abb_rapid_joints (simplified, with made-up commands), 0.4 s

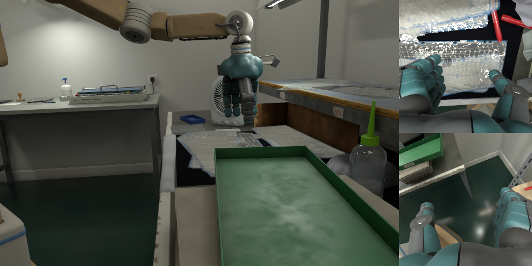R joints 12 38 93 68 -67 68, 594 -307 183, 52 51 -68, 49 -84 -25, 156, tips 0 -96 181, 43 93 184, 14 93 184, -14 93 184, -43 93 184. L joints 14 62 63 -121 86 -68, 433 693 139, 4 3 -100, 67 -74 1, 115, tips 0 72 180, 43 -69 184, 14 -69 184, -14 -69 184, -43 -69 184. Torso joints 586. Camera 942 -116 314, -63 74 -24, 76 65 -3
T_ROB_R: MoveAbsJ [12.5,37.8,92.6,68.4,-66.6,68.4], v10, fine, tool0;
T_ROB_R: g_MoveTo 156.4;
T_ROB_R: Set_thumb [0.0,-95.8,180.6];
T_ROB_R: Set_index [42.7,92.9,183.7];
T_ROB_R: Set_middle [14.2,92.9,183.7];
T_ROB_R: Set_ring [-14.2,92.9,183.7];
T_ROB_R: Set_little [-42.7,92.9,183.7];
T_ROB_L: MoveAbsJ [13.9,61.7,63.0,-121.4,86.2,-67.6], v10, fine, tool0;
T_ROB_L: g_MoveTo 114.9;
T_ROB_L: Set_thumb [0.0,72.2,180.2];
T_ROB_L: Set_index [42.7,-68.5,183.7];
T_ROB_L: Set_middle [14.2,-68.5,183.7];
T_ROB_L: Set_ring [-14.2,-68.5,183.7];
T_ROB_L: Set_little [-42.7,-68.5,183.7];
Set_torso [586.4];

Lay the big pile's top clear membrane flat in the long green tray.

T_ROB_R: MoveAbsJ [12.5,37.8,92.5,68.4,-66.6,68.4], v10, fine, tool0;
T_ROB_L: MoveAbsJ [15.3,59.4,59.1,-123.3,85.3,-69.9], v50, fine, tool0;
T_ROB_L: g_MoveTo 115.0;
T_ROB_L: Set_thumb [0.0,72.8,179.7];
T_ROB_L: Set_index [42.7,-68.8,183.5];
T_ROB_L: Set_middle [14.2,-68.8,183.5];
T_ROB_L: Set_ring [-14.2,-68.8,183.5];
T_ROB_L: Set_little [-42.7,-68.8,183.5];
